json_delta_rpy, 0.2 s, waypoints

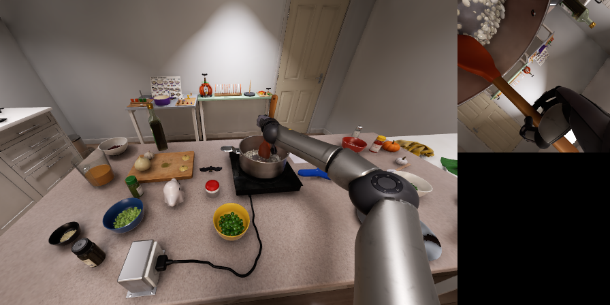R 755 -261 1180, 67 -72 -18, 73 68 -1, 7, tips 15 25 91, 15 52 91, 5 38 53, -8 37 47. Base. Head -6 35. Camera 139 -11 1465, 81 -8 -58, -10 -99 0

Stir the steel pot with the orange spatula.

{"arm": {"position": {"x": 7.8, "y": 33.4, "z": 0.7}, "rotation": {"roll": 0.0, "pitch": -0.1, "yaw": 0.0}, "grip": 0.00, "thumb": {"thumb_x": 0.0, "thumb_y": 23.0, "thumb_z": -14.0}, "index": {"index_x": 5.2, "index_y": -22.8, "index_z": -17.8}, "middle": {"middle_x": 0.0, "middle_y": 0.1, "middle_z": 0.0}, "ring": {"ring_x": 0.0, "ring_y": 0.1, "ring_z": 0.0}}, "base": {"forward": -0.2, "left": -0.1, "turn_left": 0.0}}
